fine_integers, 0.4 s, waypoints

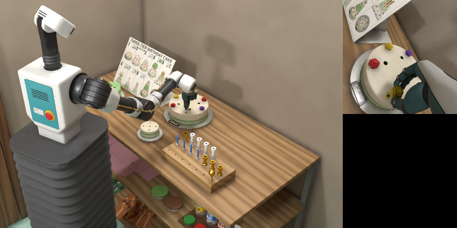R 662 -251 129, -1 0 -100, 94 35 -1, 21, tips 14 28 125, 24 64 126, 6 65 125, -10 43 56, -22 42 51. Base. Camera -1124 -1124 1443, 72 39 -57, 48 -88 0
66197,-25083,12936,-17931,-25760,112,2129,1404,2798,12488,2403,6376,12583,624,6479,12525,-1048,4256,5629,-2202,4173,5078,0,0,0

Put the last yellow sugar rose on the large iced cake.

66069,-25208,12838,-17953,-25773,123,619,1591,3865,12261,2356,5655,12452,617,6137,12413,-1068,4277,5614,-2138,4172,5151,-10,-16,0
